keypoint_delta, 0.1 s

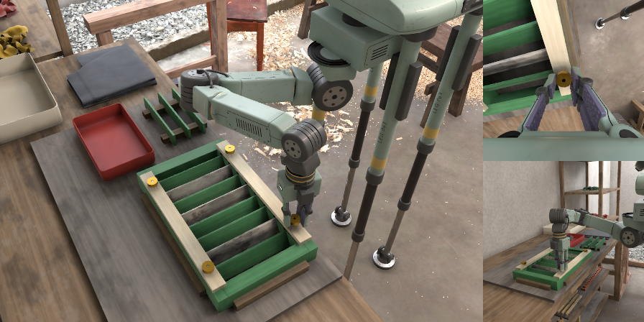R 122 871 687, 0 100 0, 95 0 30, 25. Base. Camera 981, 0 71 71, 100 0 0

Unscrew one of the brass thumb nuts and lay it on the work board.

R501488496523500509477500491 B500500500
